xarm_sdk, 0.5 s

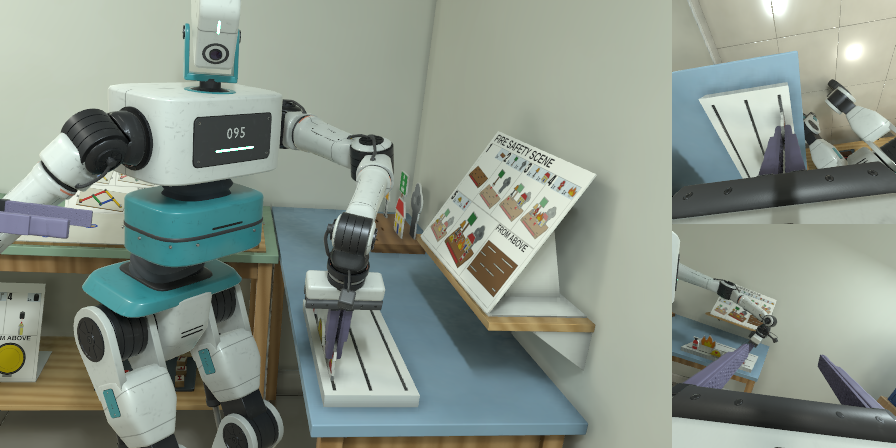R 276 -421 344, 70 71 -7, 71 -68 21, 128. L 449 -23 75, -21 21 -95, -69 -72 0, 5. Base. Camera 1070 -884 639, -57 77 -29, 78 62 9
right.set_servo_cartesian([276.1, -421.2, 344.0, 108.4, -77.2, 117.4])
right.set_gripper_position(850)
left.set_servo_cartesian([449.5, -22.6, 74.9, -179.9, 17.4, -43.9])
left.set_gripper_position(30)
base.move(0.0, 0.0, 0.0)

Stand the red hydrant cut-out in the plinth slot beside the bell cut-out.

right.set_servo_cartesian([276.0, -421.1, 344.1, 108.4, -77.2, 117.3])
left.set_servo_cartesian([426.7, 35.3, 136.7, -180.0, 16.7, -44.0])
left.set_gripper_position(2)
